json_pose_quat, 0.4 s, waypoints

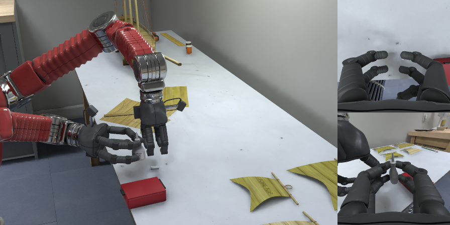R 647 119 94, 97 21 -14, 21 -98 0, 2, tips 18 -10 146, 18 8 146, -18 15 146, -18 -16 146. L 641 216 39, 0 0 -100, 65 -76 1, 24, tips 18 20 131, 18 -20 130, -18 -20 130, -18 20 130. Camera 1254 -775 633, -46 80 -38, 88 48 -4
{"right": {"position": [0.647, 0.119, 0.094], "rotation": [0.069, -0.750, -0.079, -0.654], "gripper": 0.002, "thumb": [0.018, -0.010, 0.146], "index": [0.018, 0.008, 0.146], "middle": [-0.018, 0.015, 0.146], "ring": [-0.018, -0.016, 0.146]}, "left": {"position": [0.641, 0.216, 0.039], "rotation": [0.003, 0.939, 0.344, 0.002], "gripper": 0.024, "thumb": [0.018, 0.020, 0.131], "index": [0.018, -0.020, 0.130], "middle": [-0.018, -0.020, 0.130], "ring": [-0.018, 0.020, 0.130]}}

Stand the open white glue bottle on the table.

{"right": {"position": [0.648, 0.119, 0.094], "rotation": [0.069, -0.749, -0.078, -0.654], "gripper": 0.000, "thumb": [0.018, 0.012, 0.133], "index": [0.019, -0.020, 0.129], "middle": [-0.017, -0.015, 0.131], "ring": [-0.017, 0.015, 0.130]}, "left": {"position": [0.665, 0.201, 0.010], "rotation": [-0.001, 0.940, 0.340, 0.000], "thumb": [0.018, 0.020, 0.130]}}
